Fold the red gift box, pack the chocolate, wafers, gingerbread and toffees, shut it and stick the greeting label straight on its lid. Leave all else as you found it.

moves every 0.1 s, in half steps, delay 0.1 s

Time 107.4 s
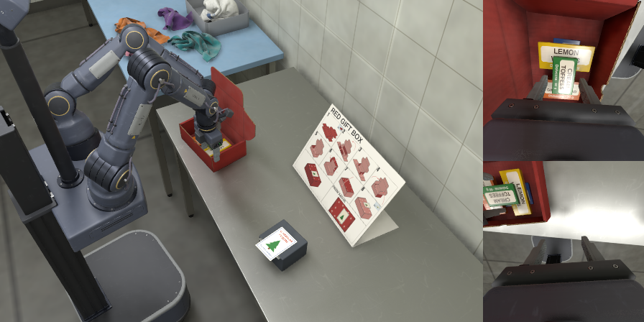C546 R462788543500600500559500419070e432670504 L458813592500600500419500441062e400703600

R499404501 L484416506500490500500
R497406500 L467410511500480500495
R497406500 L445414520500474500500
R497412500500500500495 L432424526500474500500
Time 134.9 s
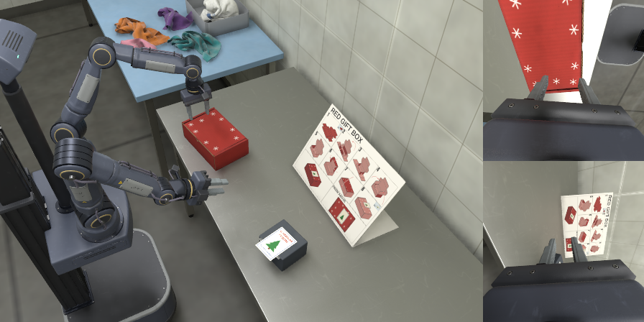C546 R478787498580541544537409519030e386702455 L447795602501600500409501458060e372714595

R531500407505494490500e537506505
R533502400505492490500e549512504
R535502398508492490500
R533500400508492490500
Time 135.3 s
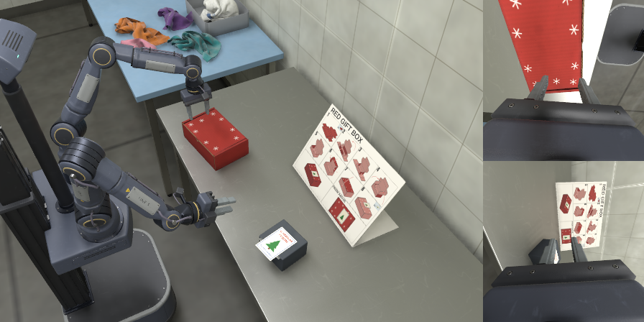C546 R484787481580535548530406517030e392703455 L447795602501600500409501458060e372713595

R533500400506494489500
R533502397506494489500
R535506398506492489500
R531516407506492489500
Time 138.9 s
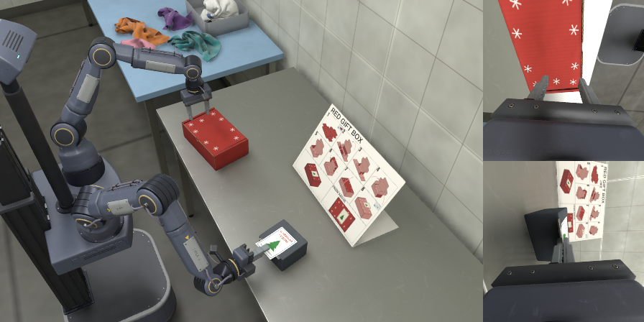C546 R511810456577518561514402511000e435734451 L447795602501600500409501458060e372714595

hold
R497472500
R493448498
R490434495
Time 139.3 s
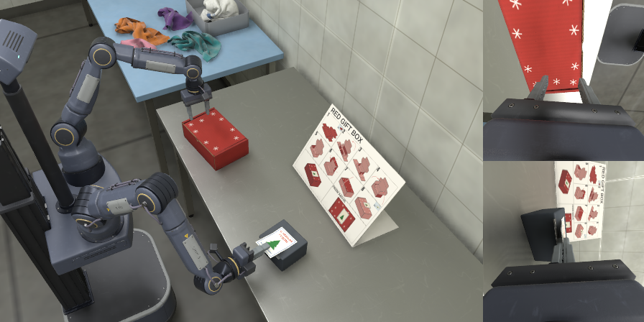C546 R511806456577517561514402511000e434732451 L447795602500600500409501458060e372714595

R492432500
R489428521
R485432546
R481454574500502500500
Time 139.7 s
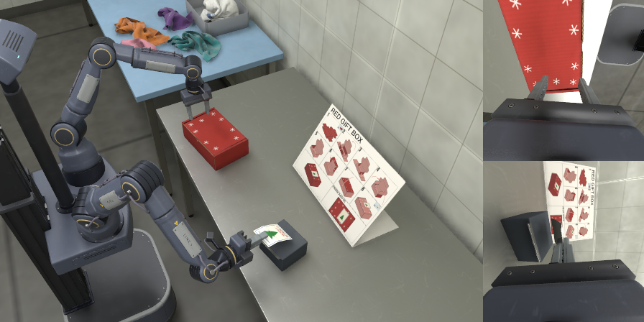C546 R508791460577518561514402511000e423720454 L447795602500600500409501458060e372714595

R477478597
R475494606
R474496605
R472496606e483480529
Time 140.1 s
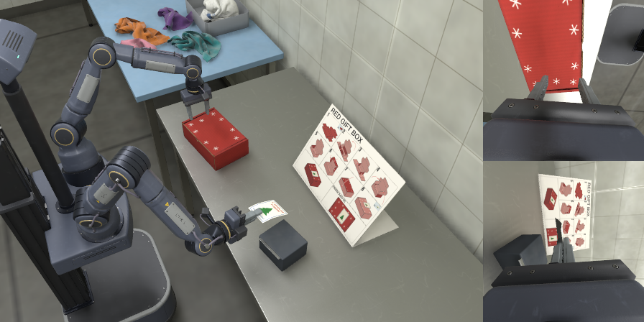C546 R504788482578518560514402511000e416713459 L447795602500600500409501458060e372714595

R474498605
R474498605500502500500
R472496606
R469496606
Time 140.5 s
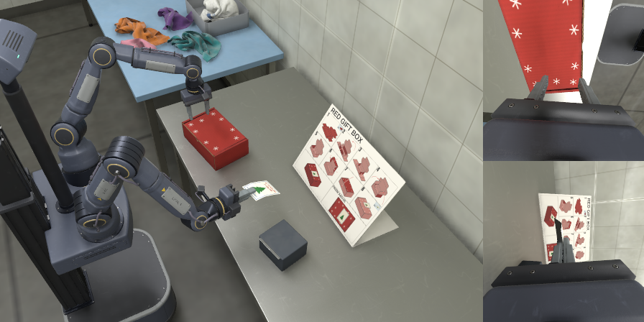C546 R500788501578518559514402510000e414710464 L447795602501600500409501458060e372713595

R467498603
R460498601
R455498600
R451498598500502500500
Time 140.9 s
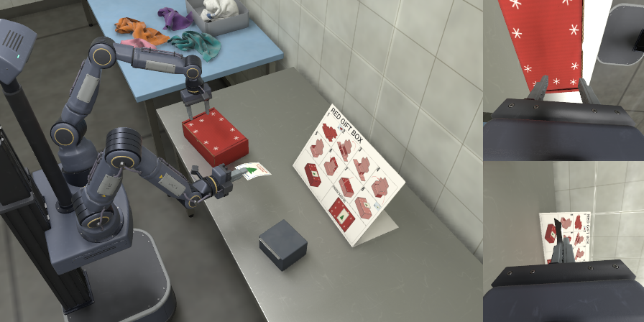C546 R493787523578518559514402510000e413708470 L447795602501600500409501458060e372713595

R450498597
R450498597
R452502593 L500500503500500500485
R449506595 L512502513500494500500
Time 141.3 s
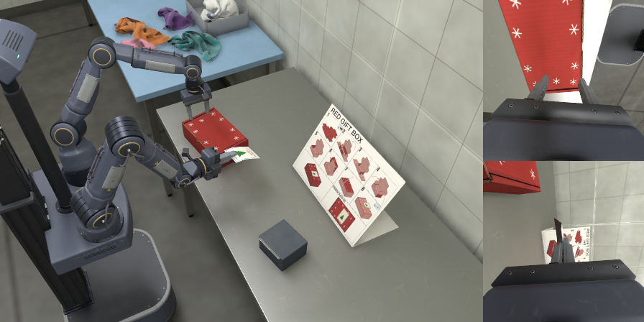C546 R483788544579518559514402510000e412707481 L447795602501600500409501458060e372713595

R447508591500502500500 L523506525500490500470
R446512589 L530508530500488500500
R445514588 L531506531500488500476
R443516589 L531506531500488500500
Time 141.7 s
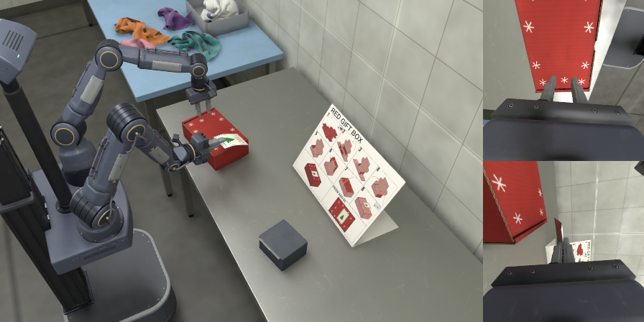C546 R471791566579518558515402510000e410709500 L453796608500600500413500450016e378719596

R440518589 L531508531500488500484
R440518589500502500500 L531508531500488500500
R446516581 L528508528500488500500
R465508551 L516504518
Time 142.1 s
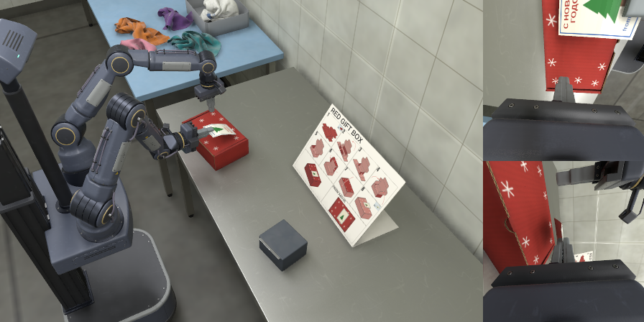C546 R460794583580518557515402510000e406712514 L460798614500600500417500444000e383724598

R486502518 L505500506
hold
hold
hold
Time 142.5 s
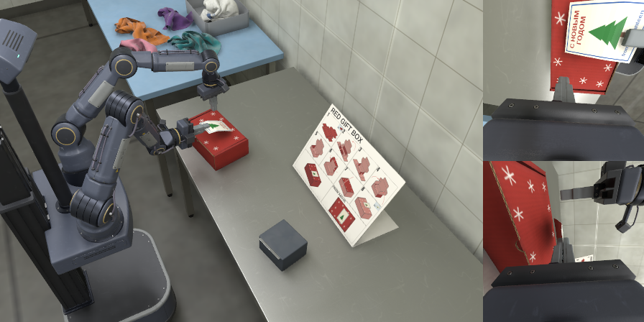C546 R457795587580518557515402510000e404714519 L461798616500600500418500442000e386727598

hold
R500498497
R502498496
hold
hold
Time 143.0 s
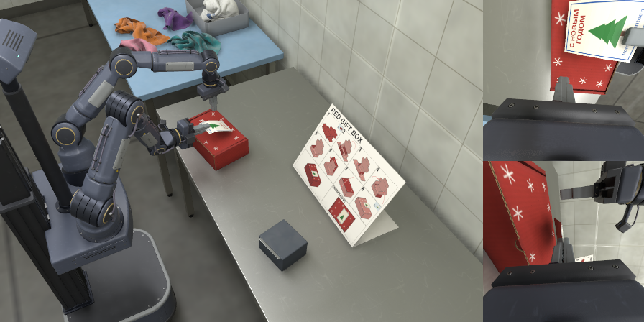C546 R458795587580518557515402510000e404714519 L461798616500600500418500442000e386727598

hold
R500518506500500497500 L518500470
R500536508500498497500 L538502441
R497542503 L546506426
R492534494 L543510428
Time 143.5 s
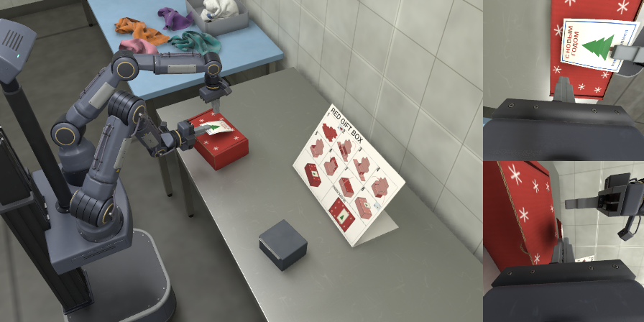C546 R458800588580517558514401510000e406719524 L466799608500600500418500442000e391730593

R490520492 L532530444
L522550461
L509550481
R499498501500500500514 L500534492
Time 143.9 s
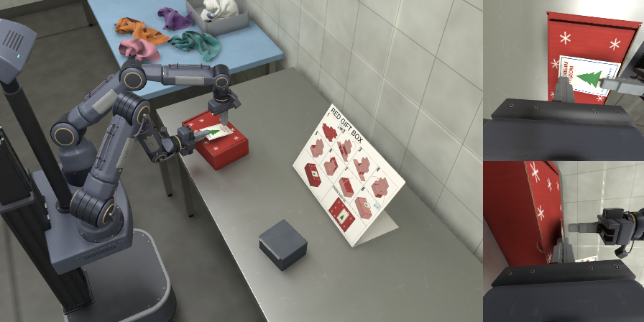C546 R457804587580517558514401510000e406720526 L473805598499600500419500442000e395735590

L499516499
hold
R496498498
R493498495
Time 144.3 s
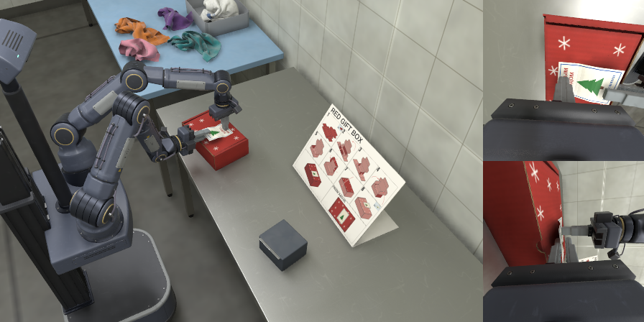C546 R457804587580517558514401510014e406720526 L473809597500600500418500442000e396736589

R473492479
R455484460499500501507 L497506500
R473474441491502511500 L496496498
R508466428485502522508e496436388 L489486494
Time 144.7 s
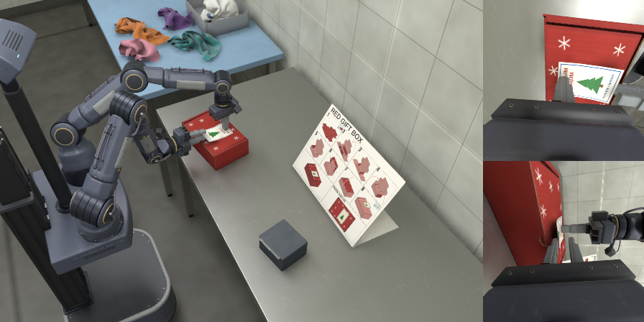C546 R452802583579518558514402511021e404718524 L473809597500600500418500442000e396736589

R536464424480500529500 L466488477
R550468430480500529508 L448496461
R558474436479500527500 L458510471
R565476438477502529507 L482516489
